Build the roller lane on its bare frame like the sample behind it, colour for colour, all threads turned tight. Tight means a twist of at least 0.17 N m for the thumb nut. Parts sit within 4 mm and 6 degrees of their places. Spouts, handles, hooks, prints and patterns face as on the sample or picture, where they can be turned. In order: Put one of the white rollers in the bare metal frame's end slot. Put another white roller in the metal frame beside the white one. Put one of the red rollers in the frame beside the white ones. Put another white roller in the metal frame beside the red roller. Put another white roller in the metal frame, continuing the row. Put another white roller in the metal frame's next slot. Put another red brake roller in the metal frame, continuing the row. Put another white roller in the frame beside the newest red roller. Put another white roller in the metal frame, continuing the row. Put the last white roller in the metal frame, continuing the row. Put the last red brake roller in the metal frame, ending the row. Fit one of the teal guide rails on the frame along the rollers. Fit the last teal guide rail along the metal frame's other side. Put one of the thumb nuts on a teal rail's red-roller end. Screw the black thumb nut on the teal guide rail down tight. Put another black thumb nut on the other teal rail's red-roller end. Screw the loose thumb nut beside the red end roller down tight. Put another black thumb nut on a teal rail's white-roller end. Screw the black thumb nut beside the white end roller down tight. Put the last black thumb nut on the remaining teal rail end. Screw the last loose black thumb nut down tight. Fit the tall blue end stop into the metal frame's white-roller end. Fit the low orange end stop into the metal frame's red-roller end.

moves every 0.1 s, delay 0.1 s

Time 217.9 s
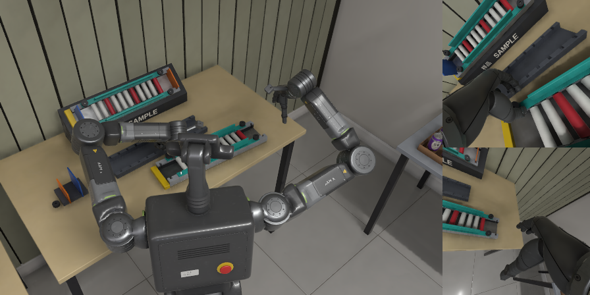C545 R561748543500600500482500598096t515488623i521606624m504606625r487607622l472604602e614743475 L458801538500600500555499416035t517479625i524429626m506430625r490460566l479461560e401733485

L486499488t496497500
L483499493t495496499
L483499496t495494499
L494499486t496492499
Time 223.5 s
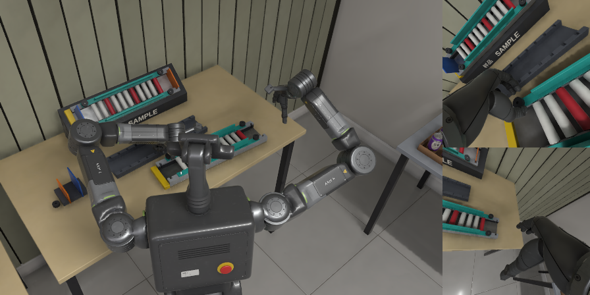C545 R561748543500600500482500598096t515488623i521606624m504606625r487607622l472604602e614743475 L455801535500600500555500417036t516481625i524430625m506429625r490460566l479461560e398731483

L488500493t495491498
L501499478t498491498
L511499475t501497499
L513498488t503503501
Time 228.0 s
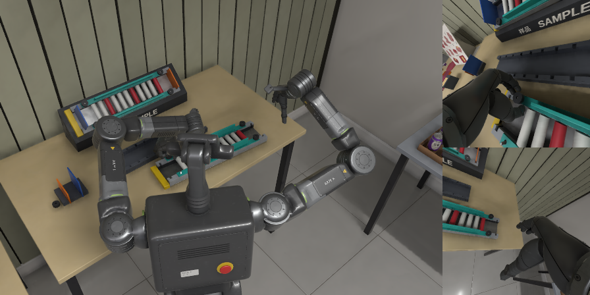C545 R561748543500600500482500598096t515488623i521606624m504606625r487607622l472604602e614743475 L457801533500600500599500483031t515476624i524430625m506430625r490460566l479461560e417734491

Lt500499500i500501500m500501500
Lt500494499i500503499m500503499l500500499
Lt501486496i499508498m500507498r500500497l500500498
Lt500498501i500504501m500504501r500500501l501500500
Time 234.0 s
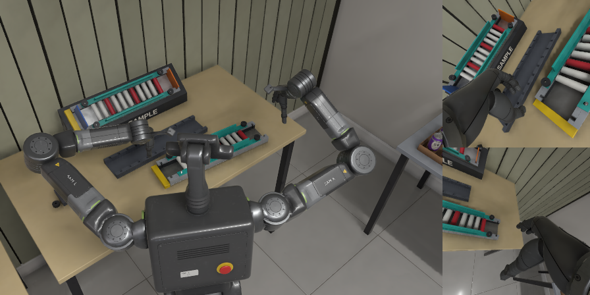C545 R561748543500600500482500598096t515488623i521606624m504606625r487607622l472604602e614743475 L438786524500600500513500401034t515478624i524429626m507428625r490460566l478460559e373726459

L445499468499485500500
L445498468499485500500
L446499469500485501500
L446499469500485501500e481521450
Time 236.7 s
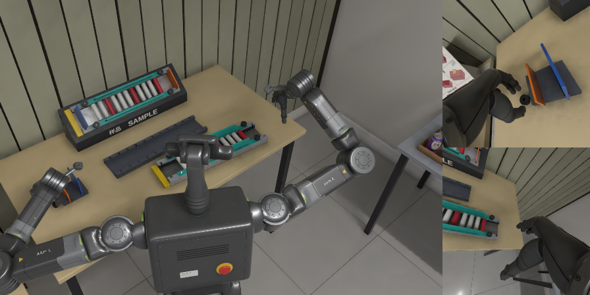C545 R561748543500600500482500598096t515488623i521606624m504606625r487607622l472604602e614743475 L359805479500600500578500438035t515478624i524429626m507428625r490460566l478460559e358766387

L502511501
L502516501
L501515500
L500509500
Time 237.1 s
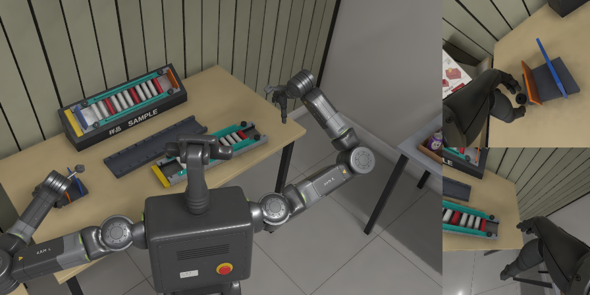C545 R561748543500600500482500598096t515488623i521606624m504606625r487607622l472604602e614743475 L359810480500600500578500438035t515478624i524429626m507428625r490460566l478460559e357766388

hold
hold
Lt500498500i500504500m500503500
Lt500492500i500506500m500509500
Lt500490500i500506500m500507500
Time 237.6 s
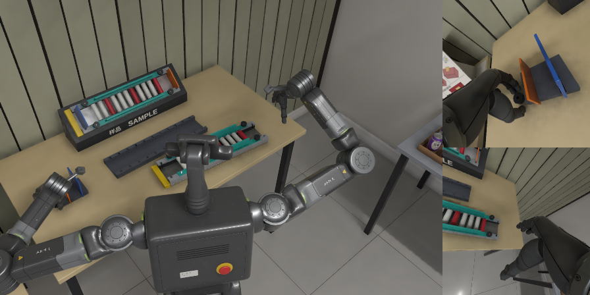C545 R561748543500600500482500598096t515488623i521606624m504606625r487607622l472604602e614743475 L359811480500600500578500438034t515478624i524429626m507429625r490460566l478460559e357766387

Lt500496500i500506500m500505500
Lt500501500i500503500
Lt500494498i499505498m500504498r500500499
Lt502484495i499507497m499507497r500500497l500500498
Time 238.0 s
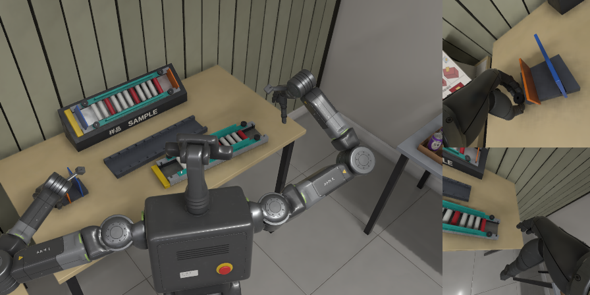C545 R561748543500600500482500598096t515488623i521606624m504606625r487607622l472604602e614743475 L359811480500600500578500438022t515473624i524435626m507435626r490460566l478460559e357766387

Lt502478493i498509497m499509496l501500497
L501498500r500500497
L500492500t502481494i498510497m500509497r500500497l501499498
L500483500i499511497l500500498
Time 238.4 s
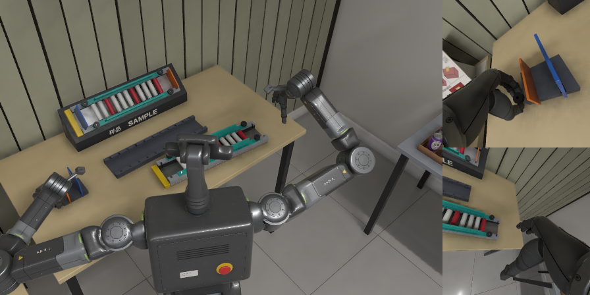C545 R561748543500600500482500598096t515488623i521606624m504606625r487607622l472604602e614743475 L359811480500600500578500438018t515469623i523435625m506437625r490460563l479460557e357766387

L500474499r500500497l500500498
L500467499l500500498
L499464499r500499497l500499498
L501462500
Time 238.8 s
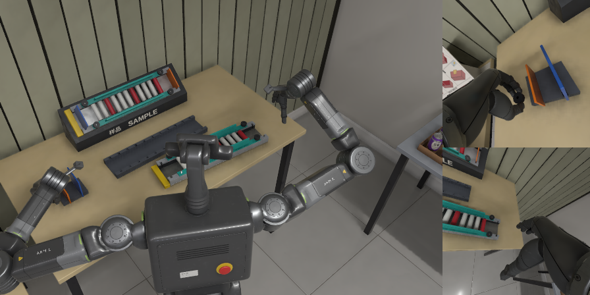C545 R561748543500600500482500598096t515488623i521606624m504606625r487607622l472604602e614743475 L359802480500600500578500438018t515470624i524436625m506437625r491460559l479460554e357765388

L509461502l500499498
L520462506500502500500t501481494r499499499
L535472511500503500500
L548485515500504500500
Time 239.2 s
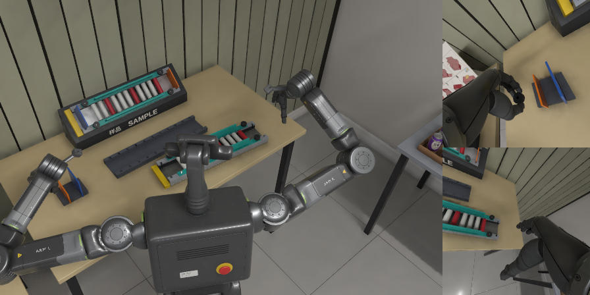C545 R561748543500600500482500598096t515488623i521606624m504606625r487607622l472604602e614743475 L364786481500600501577500437018t515470624i524436625m506437625r490459557l478459552e355759396

L555497517499504500500r500499499
L557501517499505499500e497467544
L556503517500505499500e501463546
L555502517500505499500
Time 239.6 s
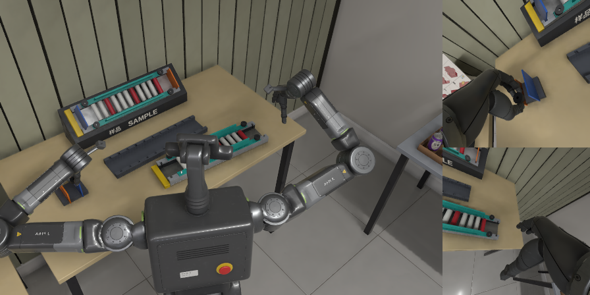C545 R561748543500600500482500598096t515488623i521606624m504606625r487607622l472604602e614743475 L382785487500600500574500433018t515470624i524436625m506437625r490458556l478459551e353750408

L556502517500505500500
L556502517500505500500
L556502517500505499500e524466560
L555502517500504499500
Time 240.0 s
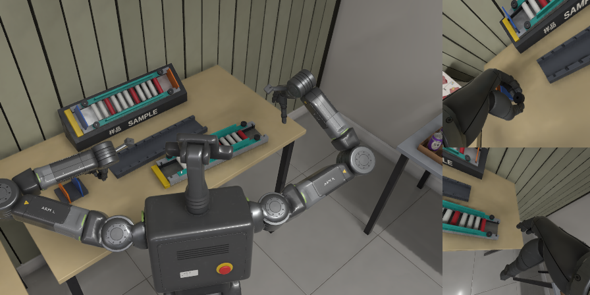C545 R561748543500600500482500598096t515488623i521606624m504606625r487607622l472604602e614743475 L404786494500600500569500428018t515470624i524436625m506437625r490458556l478459551e357735430

L555502516501504499500
L556502516501505499500
L556502516500505499500e543483553
L555502517500505500500e546483548
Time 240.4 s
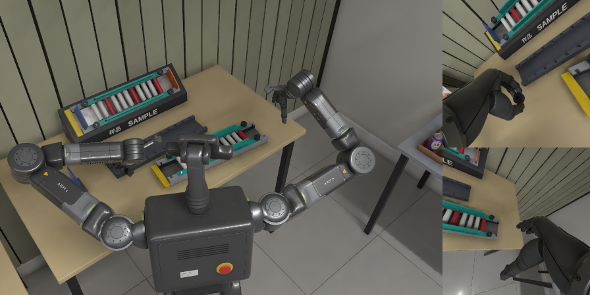C545 R561748543500600500482500598096t515488623i521606624m504606625r487607622l472604602e614743475 L426787500500600500565500424018t515470624i524436625m506437625r490458556l478459551e370725453

L555502517500505500500
L555502516500505500500
L555502516500505499500
L554504515501505499500e549499531
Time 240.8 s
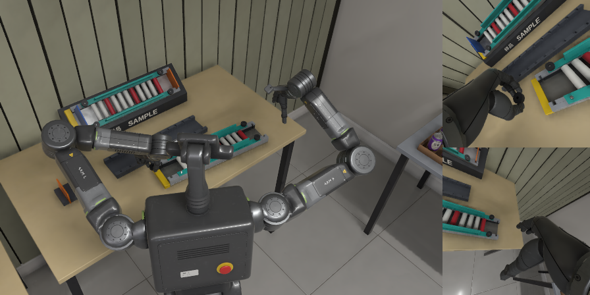C545 R561748543500600500482500598096t515488623i521606624m504606625r487607622l472604602e614743475 L448788507500600499560500420018t515470624i524436625m506437625r490458556l478459551e389720472

L549508514501504499500e545501526
L541512512501503499500
L526515508500502499500
L513515503
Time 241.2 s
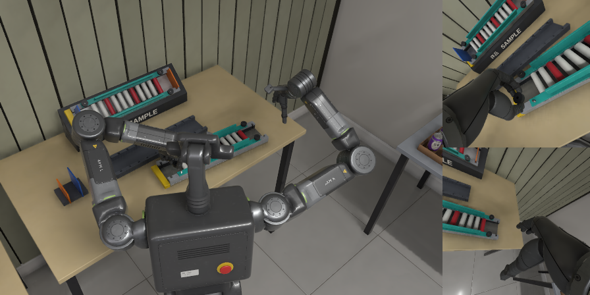C545 R561748543500600500482500598096t515488623i521606624m504606625r487607622l472604602e614743475 L468791513500600500555500417018t515470624i524436625m506437625r490458556l478459551e406721482

L503510500
hold
L499500499
hold
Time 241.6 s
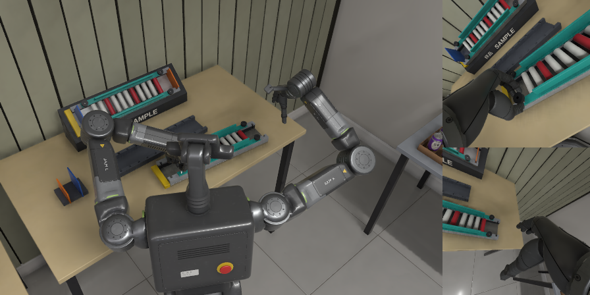C545 R561748543500600500482500598096t515488623i521606624m504606625r487607622l472604602e614743475 L472796514501600499555499416018t515470624i524436625m506437625r490458556l478459551e410724485

hold
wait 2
L498499498
hold
hold
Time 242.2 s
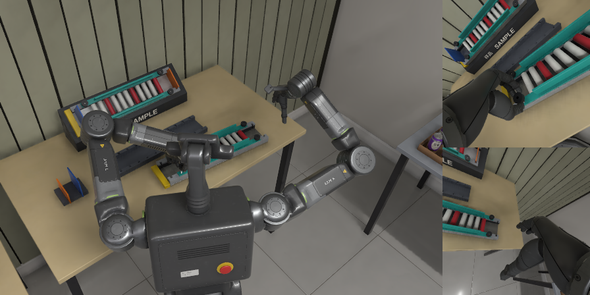C545 R561748543500600500482500598096t515488623i521606624m504606625r487607622l472604602e614743475 L471796514501600500555499416018t515470624i524436625m506437625r490458556l478459551e410724485

hold
L498502498
L497505497
L497507497
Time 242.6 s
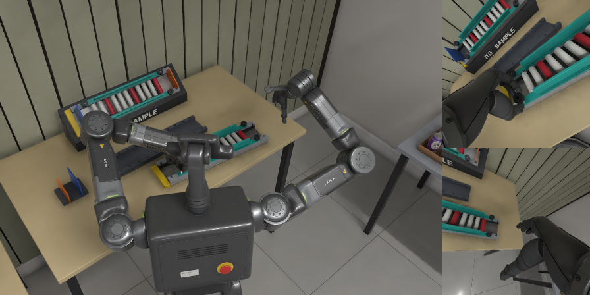C545 R561748543500600500482500598096t515488623i521606624m504606625r487607622l472604602e614743475 L471797514501600500555499416018t515470624i524436625m506437625r490458556l478459551e410724485

L498507498
L498507499
L499507499t501486496i498508498m500507498
Lt500495499i499503499m500502499
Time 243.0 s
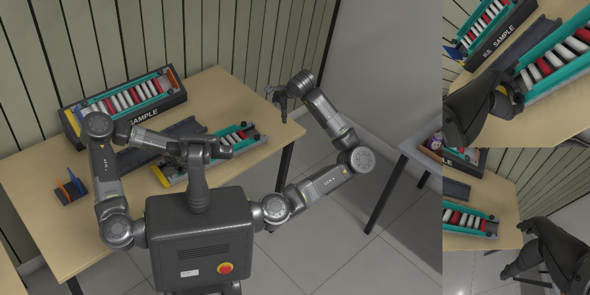C545 R561748543500600500482500598096t515488623i521606624m504606625r487607622l472604602e614743475 L470800514501600500555499416018t515470624i524436625m506437625r490458556l478459551e409726486

Lt500501500i500499500m500499500
Li500498500m500498500
Lt500501500i500498500m500498500
Lt500502500i500498500m500497500
Lt500505500i500495500m500494500r500501501l500501501
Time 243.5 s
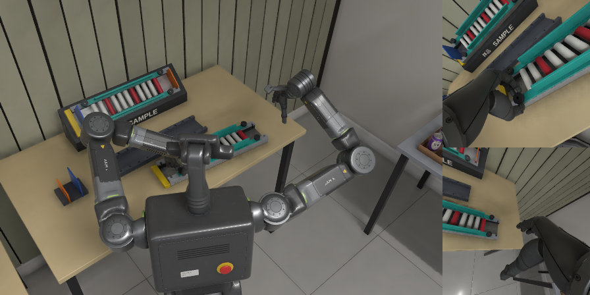C545 R561748543500600500482500598096t515488623i521606624m504606625r487607622l472604602e614743475 L470800514501600500555499416023t515472624i524434625m506435625r490458556l478459551e409726486

Lt500505500r500503503l500501504
Lt500503500r500501506l500501503
Lr500501505l501501506
L500499499
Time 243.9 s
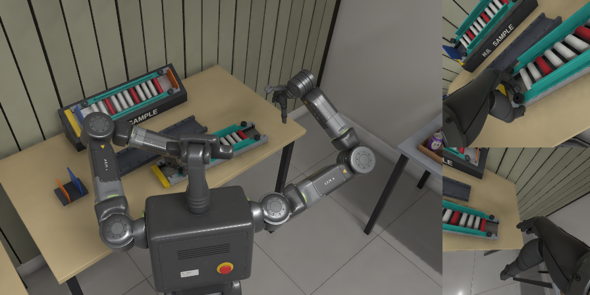C545 R561748543500600500482500598096t515488623i521606624m504606625r487607622l472604602e614743475 L470801514501600500555499416033t515477624i524429625m506430625r490460561l478460555e409726486

L505500503501501501500i500501500r500500502l501501504
L508500508r500500502
L503500514r500500502
L494499515r500500502
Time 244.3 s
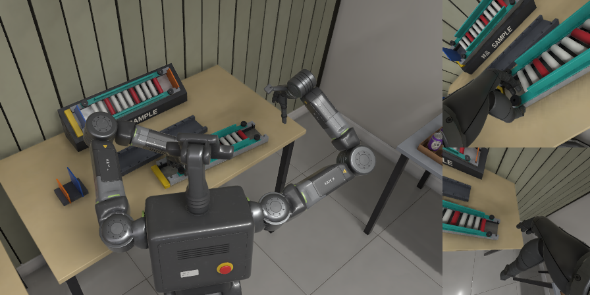C545 R561748543500600500482500598096t515488623i521606624m504606625r487607622l472604602e614743475 L473801517500600500554500416032t515477624i524430625m506430625r490460564l479461559e412727487

L491499506r500500502e495497497
L492499495t500497500e496496497
L490499489t498494500
L486500489t496493499
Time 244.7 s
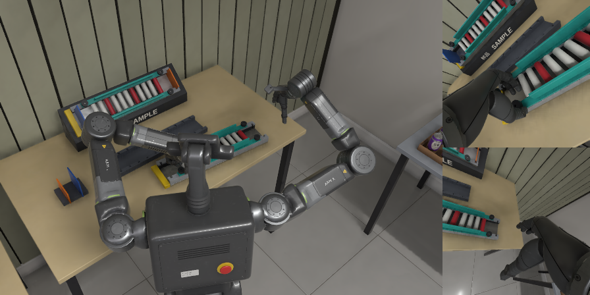C545 R561749543500600500482500598096t515488623i521606624m504606625r487607622l472604602e614743475 L470801517500600500554500416036t519481625i524430625m506430625r490460566l479461559e410726486

L482499493t495493499
L483499496t495491499
L494499486t497490499
L506499474t499491499
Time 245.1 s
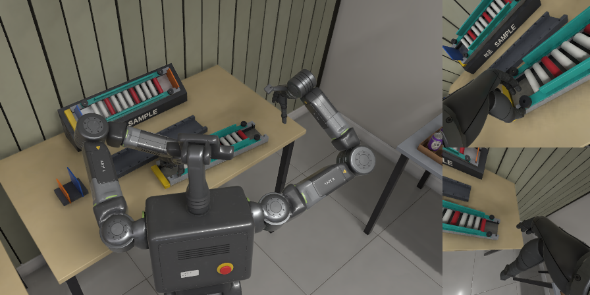C545 R561748543500600500482500598096t515488623i521606624m504606625r487607622l472604602e614743476 L465801515500600500554500416033t513478625i524430625m506430625r490460566l479461559e405726484

L512499480t501499499
L512499498t502503500
L514499510
L519499512t501503500e520501507
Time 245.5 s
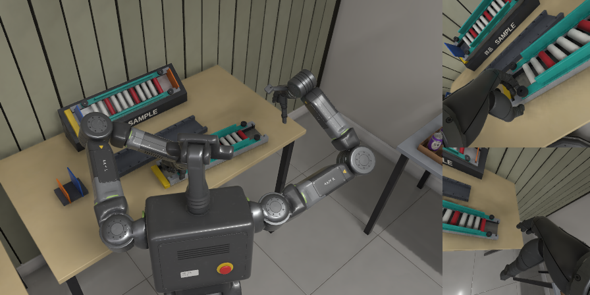C545 R561748543500600500482500598096t515488623i521606624m504606625r487607622l472604602e614743475 L469801510499600501554501416031t514474624i524427626m506430625r490460566l479461559e408726485

L520499509t500502500e521500506
L516499507i500503499e517498504
L499500513i500501500e500503501
L483499520m500505499e486504497
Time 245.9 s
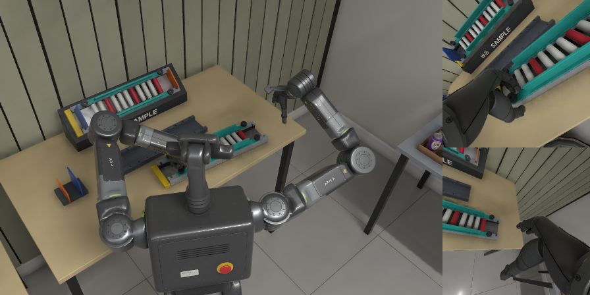C545 R561748543500600500482500598096t515488623i521606624m504606625r487607622l472604602e614743475 L476801515499600500554501416032t515477624i524431625m506428625r490460566l479461559e415726488

L479500512i500499501e482501495
L487499497i500499500m500501500e490498496
L489499488t498496500e492497496
L486500488t495495500e489500496
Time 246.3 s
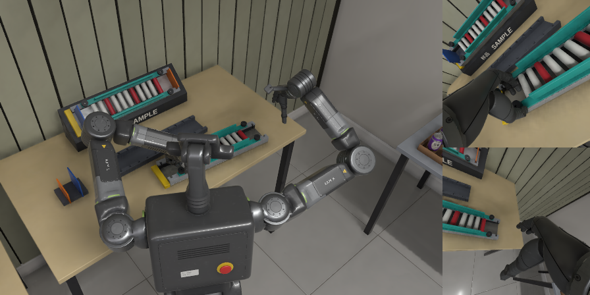C545 R561748543500600500482500598096t515488623i521606624m504606625r487607622l472604602e614743475 L471801518500600500554500416036t519481625i524430626m506430625r490460566l479461559e410726486

L483499494t494494500
L484499496t495492499
L494500486t497491499
L506500474t499492499
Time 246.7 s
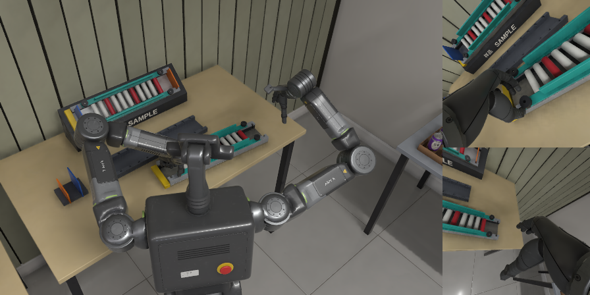C545 R561748543500600500482500598096t515488623i521606624m504606625r487607622l472604602e614743475 L465801515500600500554500416033t513478625i524429625m506430625r490460566l479461559e405726484

L513499480t501499500
L513499497t502502500
L514499510t502503500
L519499512i500503499
